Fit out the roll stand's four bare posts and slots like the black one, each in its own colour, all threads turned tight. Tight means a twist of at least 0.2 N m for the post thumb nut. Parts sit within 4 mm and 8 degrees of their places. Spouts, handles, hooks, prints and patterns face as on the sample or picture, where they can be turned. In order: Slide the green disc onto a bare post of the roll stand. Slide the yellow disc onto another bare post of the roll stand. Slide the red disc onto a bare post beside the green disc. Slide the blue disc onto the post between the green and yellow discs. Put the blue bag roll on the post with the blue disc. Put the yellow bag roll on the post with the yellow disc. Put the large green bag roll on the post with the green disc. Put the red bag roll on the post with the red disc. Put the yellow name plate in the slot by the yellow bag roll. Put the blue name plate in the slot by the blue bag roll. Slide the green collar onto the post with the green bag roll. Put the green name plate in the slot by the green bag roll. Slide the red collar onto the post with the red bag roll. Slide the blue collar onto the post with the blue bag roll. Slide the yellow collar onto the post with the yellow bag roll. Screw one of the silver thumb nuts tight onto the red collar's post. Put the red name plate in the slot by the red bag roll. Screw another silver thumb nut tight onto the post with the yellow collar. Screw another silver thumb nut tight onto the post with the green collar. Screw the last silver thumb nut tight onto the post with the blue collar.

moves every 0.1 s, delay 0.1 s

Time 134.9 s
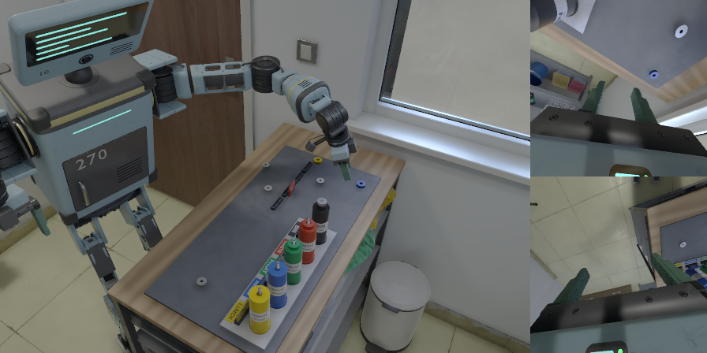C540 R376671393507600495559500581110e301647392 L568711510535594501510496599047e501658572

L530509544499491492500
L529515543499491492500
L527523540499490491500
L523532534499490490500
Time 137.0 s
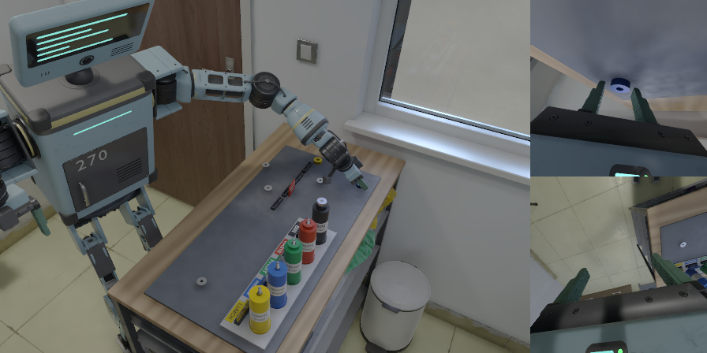C540 R376671393507600495559500581110e301647392 L590752540559579514474503597047e500676573

hold
L500500500500500500480
hold
hold
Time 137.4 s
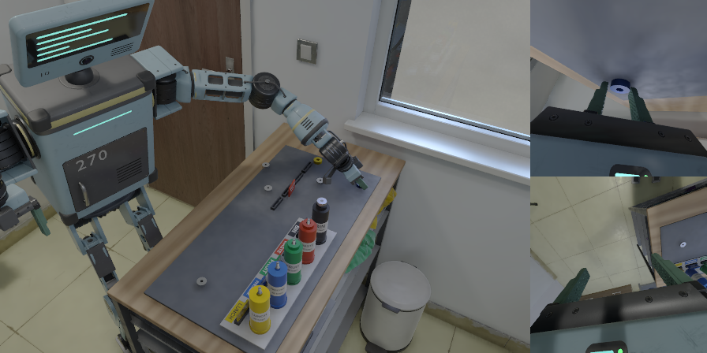C540 R376671393507600494559500581110e301647392 L590752540559579514474503596032e500676573

hold
L500495500
L500486500500501500494
L500473500500502500500
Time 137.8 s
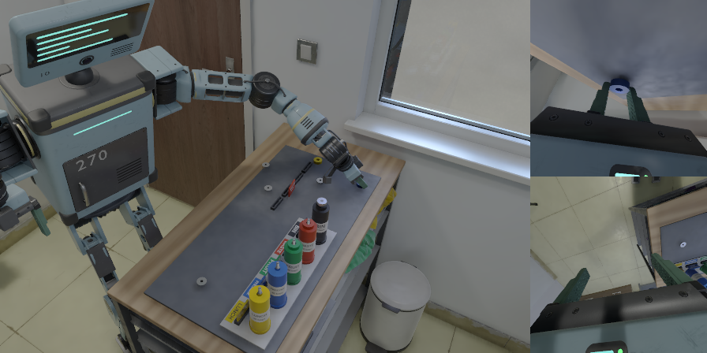C540 R376671393507600495559500581110e301647392 L590749540560579514474503597031e500674575

L500461499500504500500e498480516
L499453498500506500500
L497450495500507500500
L494451490500507500500
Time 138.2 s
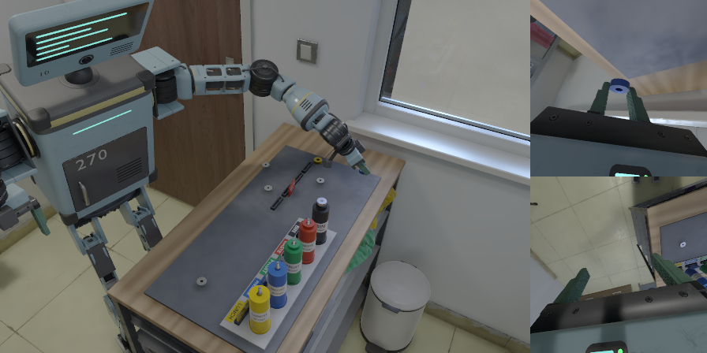C540 R376671393507600495559500581110e301647392 L589730539561579508483503598031e498666583

L491452484500507500500
L486457476500508501500
L481463468500508500500
L477471463500508500500e501489497
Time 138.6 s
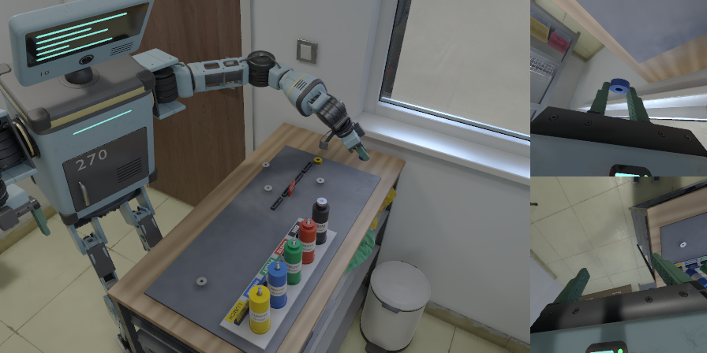C540 R376671393507600495559500581110e301647392 L583710529562579501495503600031e497661586

L474481460500508500500e503490492
L473488457500508500500
L472494455501507500500
L472498455500506500500
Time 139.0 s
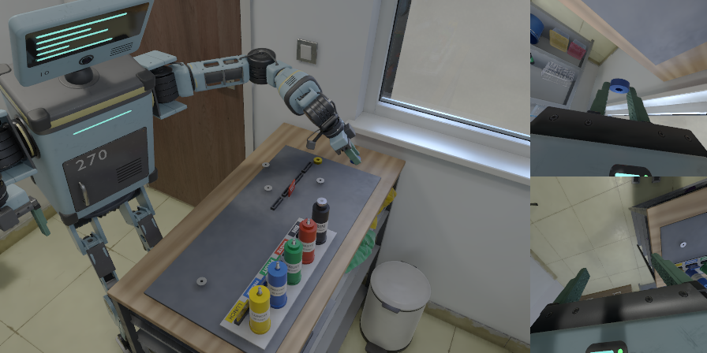C540 R376671393507600494559500581110e301647392 L571704511562579494507502600031e499658582

L471500455500506501500
L471499455500506501500e505495476
L471499454500506500500e505494473
L471499455500506500500e504496473
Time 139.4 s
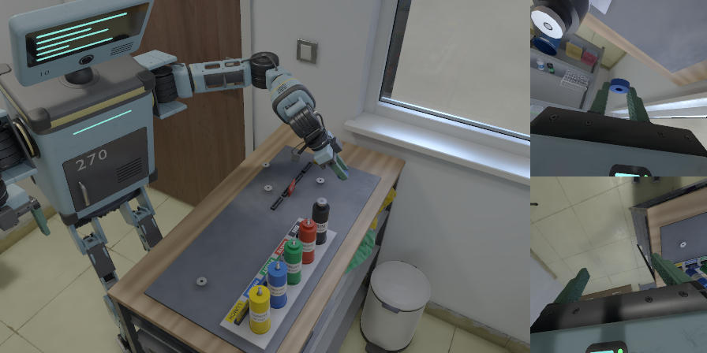C540 R376670393507600494559500581110e301647392 L558703491561579489516502599031e501657571

L471501455500507500500e503497472
L471499455499507500500
L471500455500506500500
L471500456500506500500
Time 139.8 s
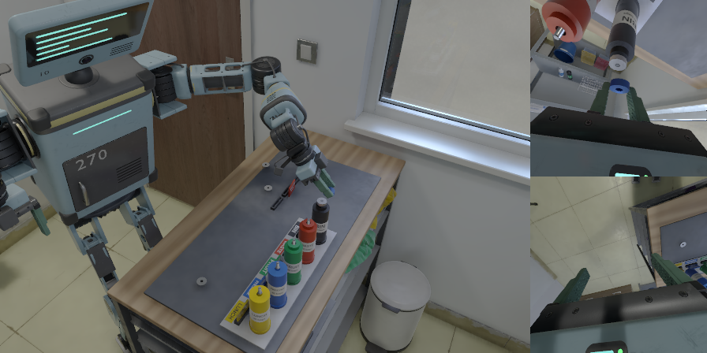C540 R376671393507600494559500581110e301647392 L544703471559579483525502597031e502656557

L471499455500506500500e498497465
L471499455500506500500e496496463
L471499455500506500500e494498463
L471499455499507500500e492499463
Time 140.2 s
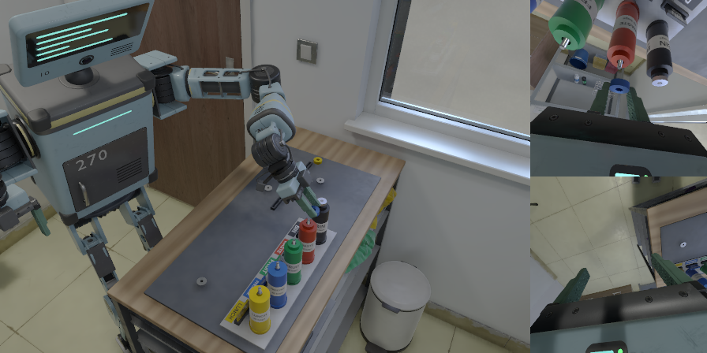C540 R376671393507600494559500581110e301647392 L531703451557579478534502594031e500655541

L471500456500507500500e490500463
L471499456500506500500e488500462
L470500455500506500500e485501461
L471500456499506500500e484501463
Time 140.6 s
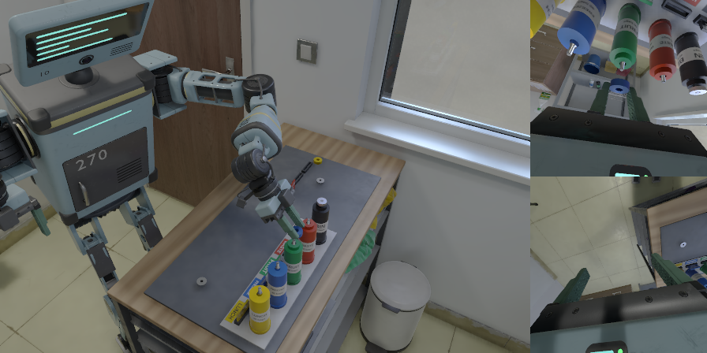C540 R376671393507600495559500581110e301647392 L518703431555579473543501590031e495655524

L474502460499506500500e483502466
L480507470500505500500
L489510483500504500500
L496511493
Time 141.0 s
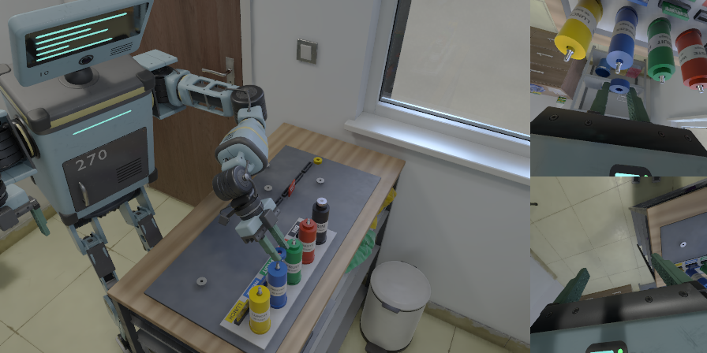C540 R376671393507600494559500581110e301647392 L509706418552579469549502587031e489657513

L499506498
hold
hold
hold
L500506501
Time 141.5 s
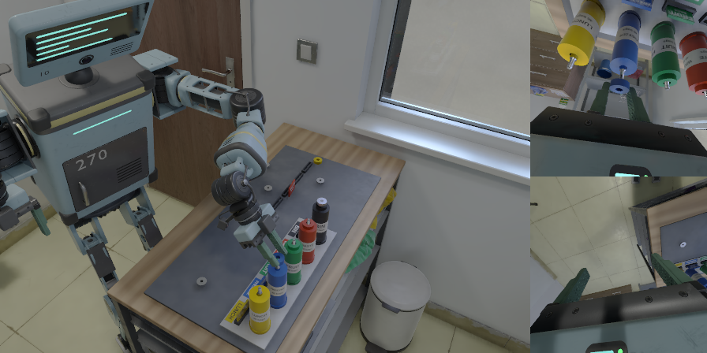C540 R376671393507600494559500581110e301647392 L509707418552579468550502587031e489658512

L501511501
L501514500499500500500
L500513500
L500513500
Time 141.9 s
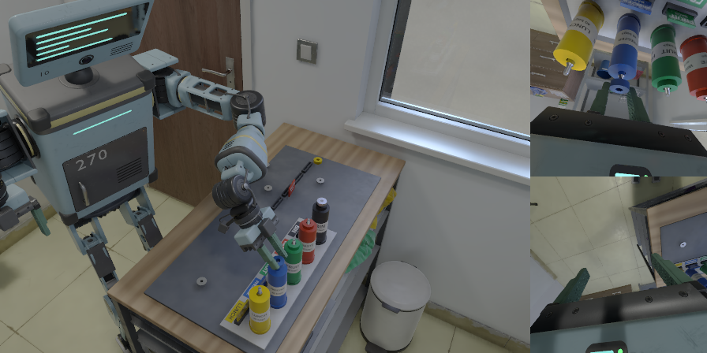C540 R376671393507600495559500581110e301647392 L509712418552579468550503587031e489661513

L500510500
L500506500
hold
hold
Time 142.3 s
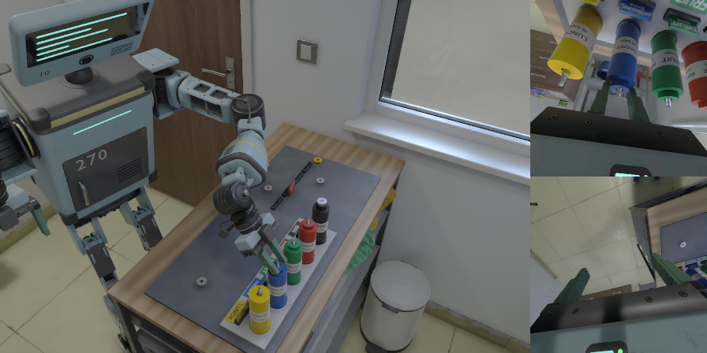C540 R376671393507600495559500581110e301647392 L509715418552579467550503587031e489663513

L500500500500500500513
hold
hold
hold
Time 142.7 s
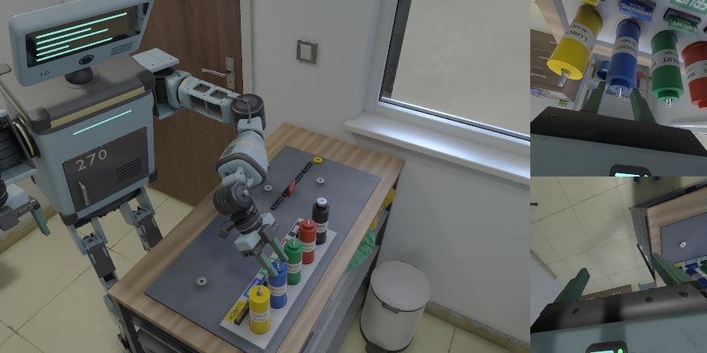C540 R376671393507600495559500581110e301647392 L509715418552579467550503587044e489663513

L500499500
L500491500
L500481501500499500500
L502471505500495500500e500482501
L504468513500490500500e501479503
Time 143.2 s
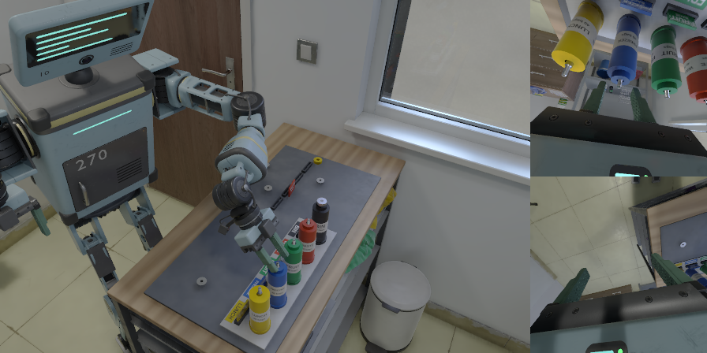C540 R376671393507600495559500581110e301647392 L509708419553579469547503588044e489658513

L509479529500487500500e508486514
L513495545501485500500e515495527
L516505552500485500500e517499533
L516509553500486500500
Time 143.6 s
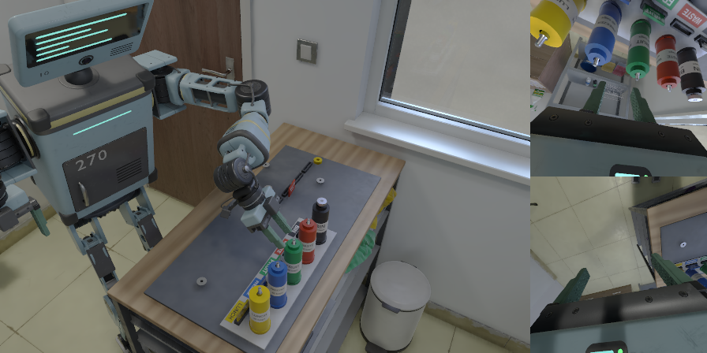C540 R376671393507600495559500581110e301647392 L515703436559579481528503596044e495655523

L516511553501487500500
L515513553501487501500
L515512553500487501500e510503537
L515511553500486500500e508502536
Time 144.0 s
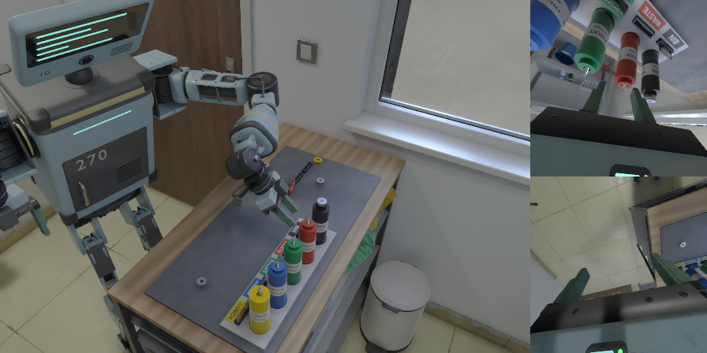C540 R376671393507600495559500581110e301647392 L522708459561579493508502600044e500657540

L515511553500486500500e506504536
L514513553501487500500e505506536
L515510552501487500500e503505537
L514511552500487500500e501505536
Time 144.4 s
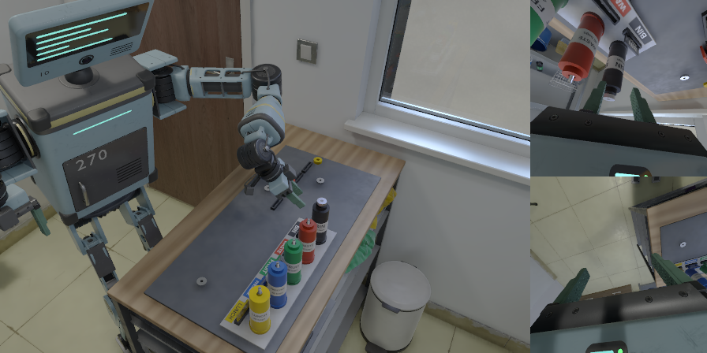C540 R376671393507600495559500581110e301647392 L528713483561579506487502599044e502659556

L514511553500486500500e499504537
L514512553500486500500e497505536
L514511552500487500500
L514511552501487500500
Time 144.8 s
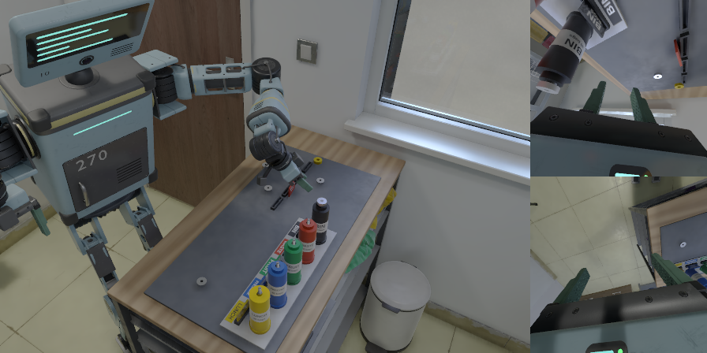C540 R376670393508600494559500581110e301647392 L535718506559579518468503595044e501661573

L514512553501487500500
L514511552500487500500
L514511552500487500500
L514511553500487500500
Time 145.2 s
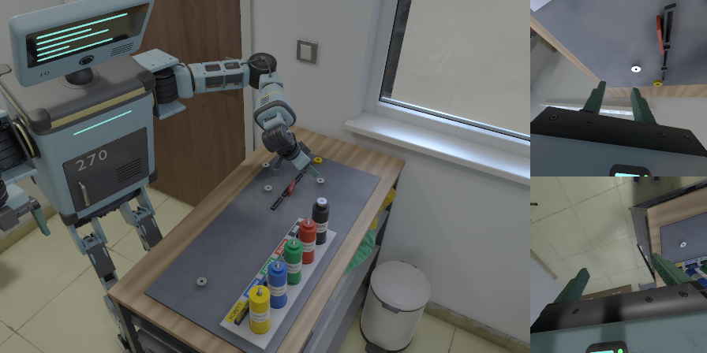C540 R376671393507600495559500581110e301647392 L541723529554579530449502586044e497664588

L513511552500487500500e488500527
L513511552500486500500e488498525
L513511552500487500500
L513512552501487500500
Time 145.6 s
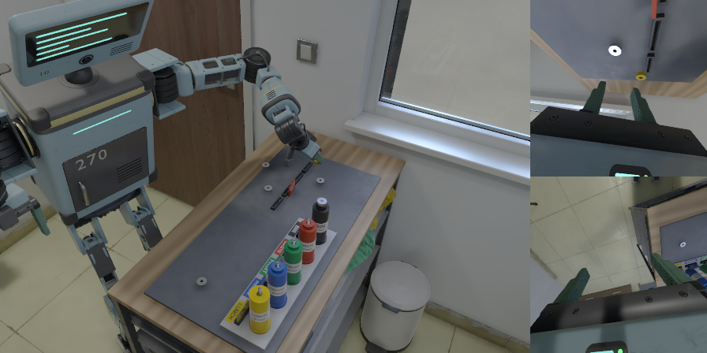C540 R376671393507600495559500581110e301647392 L547729552546579540433502574044e491664599

L513512551500486500500
L512516549500486500500
L509525539500486500500
L506532527500487500500
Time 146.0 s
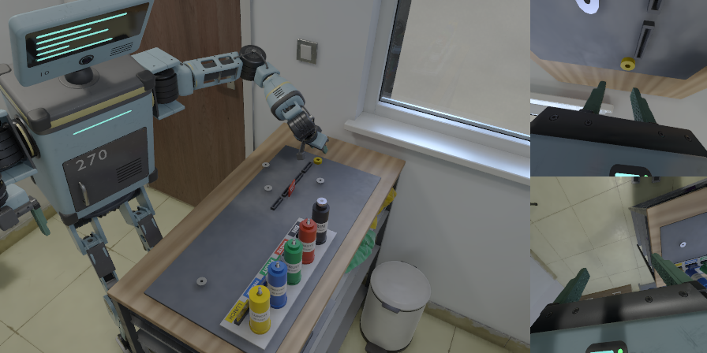C540 R376670393508600494559500581110e301647392 L553737573536579549418502558044e488665604

L503529514500491500500
L501521505500495500500
L499511500
hold
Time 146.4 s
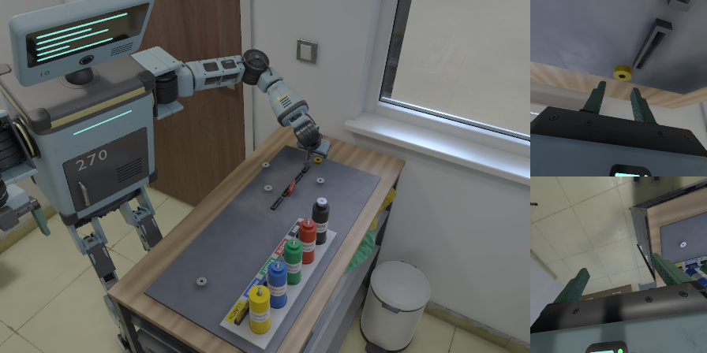C540 R376671393507600495559500581110e301647392 L553747577531580552413502550044e490668600

hold
hold
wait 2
L500506500
L500512500
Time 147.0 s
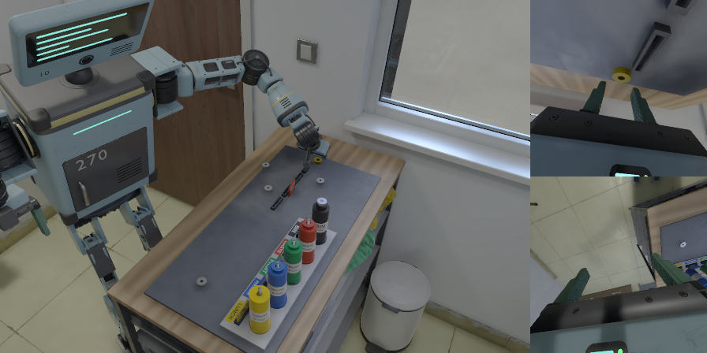C540 R376671393507600494559500581110e301647392 L553747576532580552413502550044e491668600

L500513501
L500511501
L500507500
L500503500
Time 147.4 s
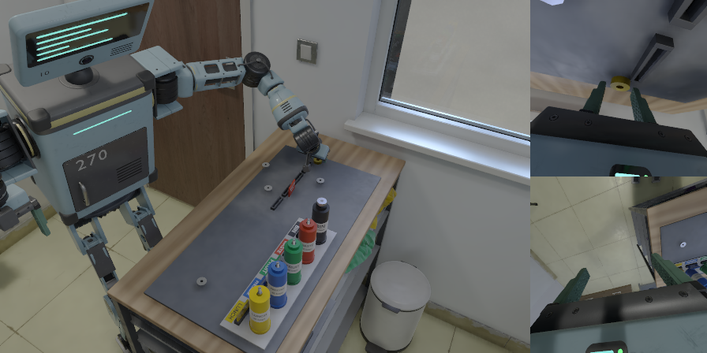C540 R376671393507600495559500581110e301647392 L553752577531580552413502550044e491669599

L500501500
hold
L500500500500500500483
hold
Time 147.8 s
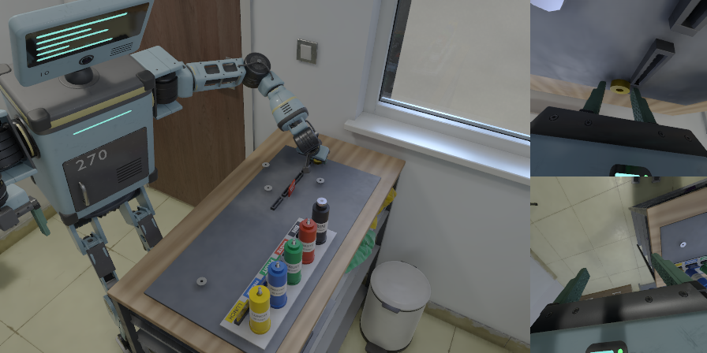C540 R376671393507600494559500581110e301647392 L553752576531580552413502550042e491669598

hold
hold
L500498500
L500490500500501500494
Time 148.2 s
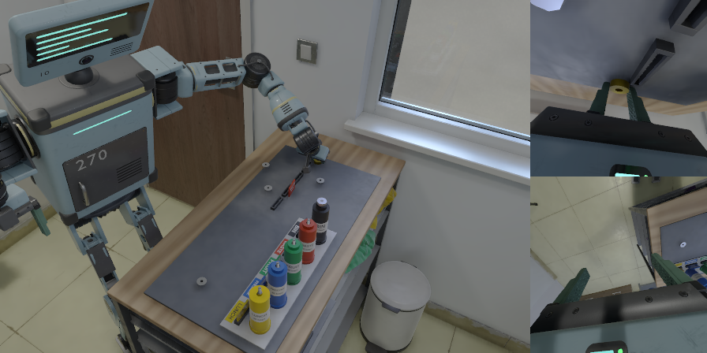C540 R376671393507600495559500581110e301647392 L553752576531580552413502550032e491669598

L499481497500503500500
L497471488500507500500
L495466478500511500500
L491472465501512500500
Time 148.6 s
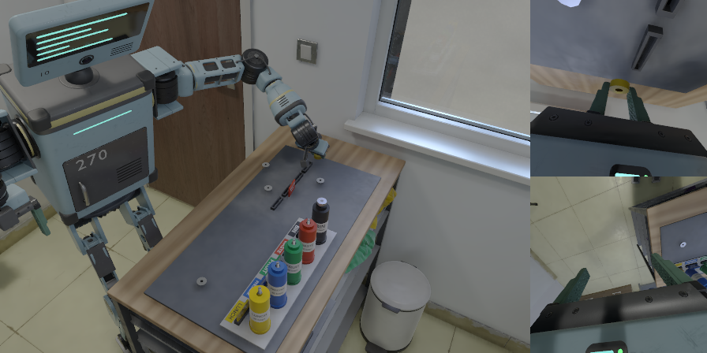C540 R376671393507600494559500581110e301647392 L553742573536580549418502557032e490667602

L488481455501512500500e507495489
L487486450500512500500
L486487451500511500500
L485489451500511500500
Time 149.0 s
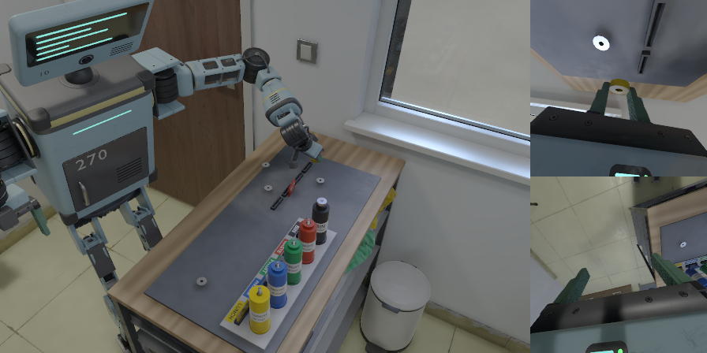C540 R376671393507600495559500581110e301647392 L546733551545579541431502572032e493665597

L486488451500511500500
L486488450500511500500e512496473
L486488450500511500500e512494470
L486487450500511500500
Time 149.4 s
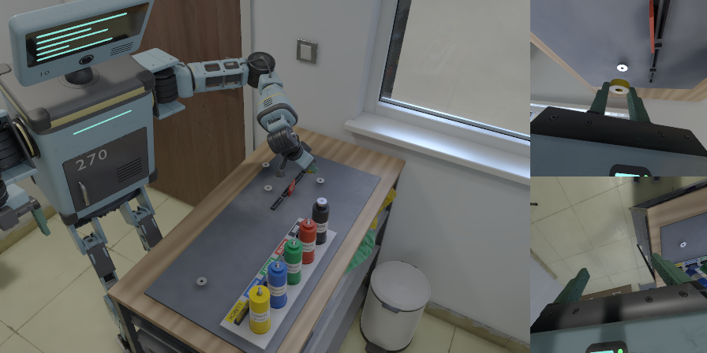C540 R376671393507600495559500581110e301647392 L540727529552579533444502583032e498664585

L485487450500511501500
L485487450500511501500
L485488450499512500500
L486488450499512500500e505494465
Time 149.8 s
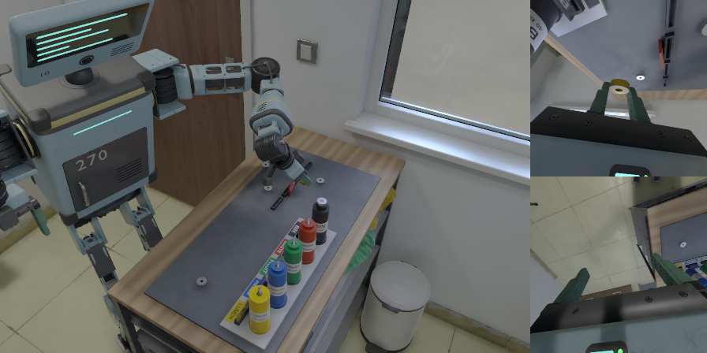C540 R376671393507600494559500581110e301647392 L534722510556579525458501591032e501663574

L486488451500511500500e503492463
L485488450500511500500e501494463
L485488450500512500500e500495463
L485488450500512500500e498495463
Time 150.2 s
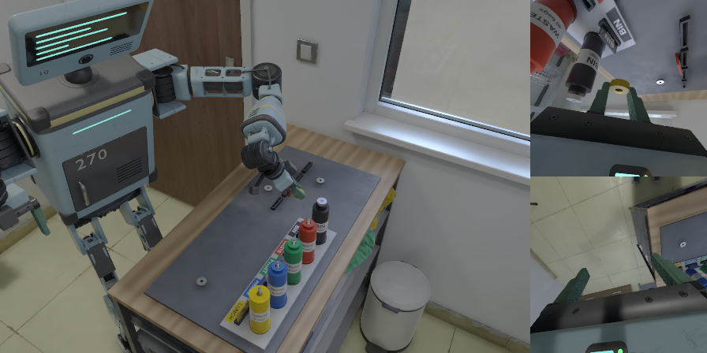C540 R376671393507600494559500581110e301647392 L526716485560579513477501597032e502660554

L485487450500511500500e496494463
L485486450499511500500e494493463
L484489451500512500500e493495464
L484487450500512500500e491495464
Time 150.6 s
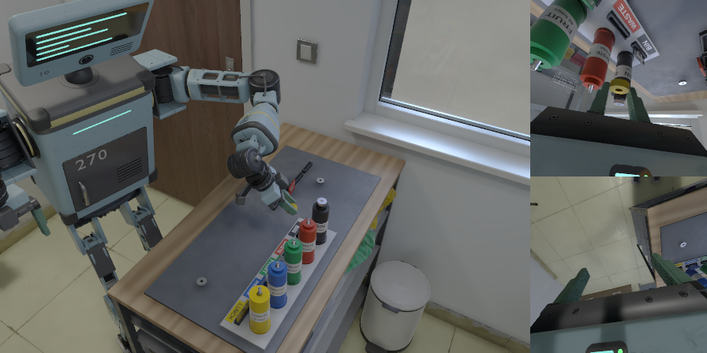C540 R376671393507600495559500581110e301647392 L520711466561579504491501600032e501658541

L485487450499511500500e488495464
L485487450499511500500e486495465
L484487450500512500500e484495465
L484489450500512500500e483496465
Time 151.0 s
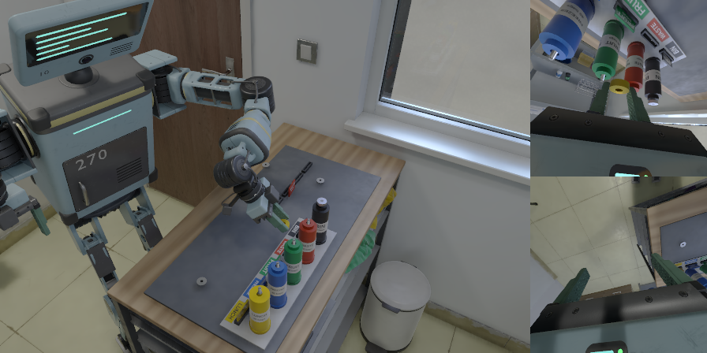C540 R376671393507600494559500581110e301647392 L512705441560580492511501599032e494655521

L484487450499512499500e481496466
L484487451499512500500e479497466
L484487450499512500500e476497466
L484489450500511500500
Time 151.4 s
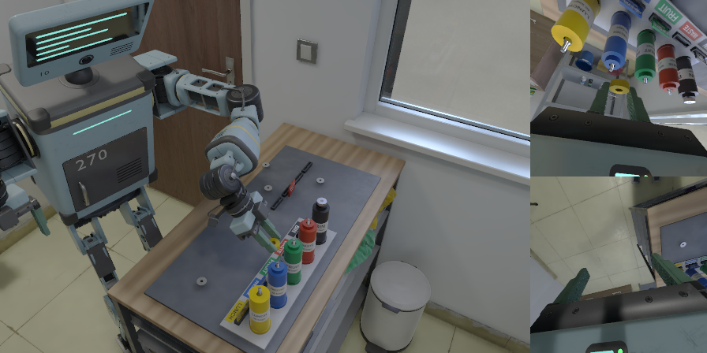C540 R376670393507600494559500581110e301647392 L505700422558580483527502596032e487653510

L484492451500512499500
L486506459499513499500
L490521469499513500500
L496524483499510500500
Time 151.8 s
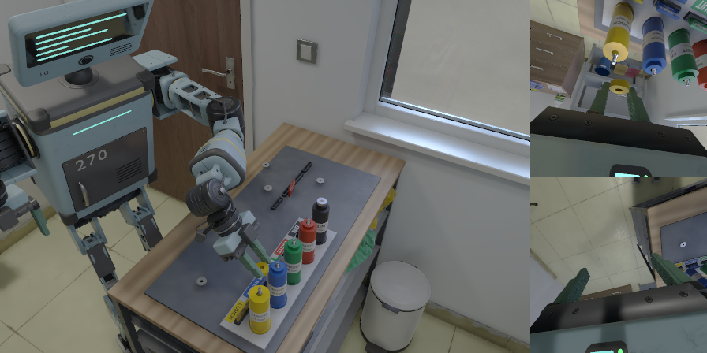C540 R376671393507600494559500581110e301647392 L498702401553579471546502589032e473657494

L499520495500505500500
L500511500
hold
hold
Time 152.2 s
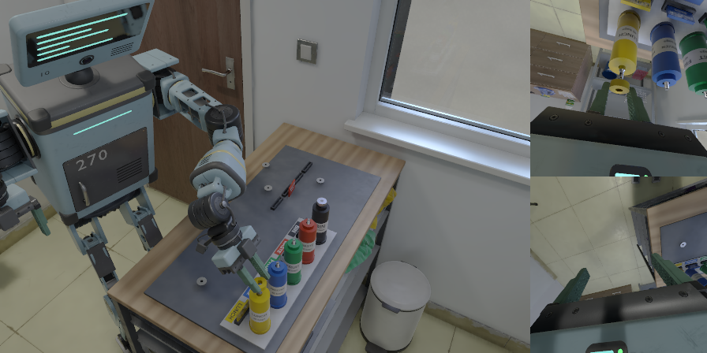C540 R376671393507600494559500581110e301647392 L497707399552579468550502587032e473660494

L500500501500500500500
hold
L501500500
hold
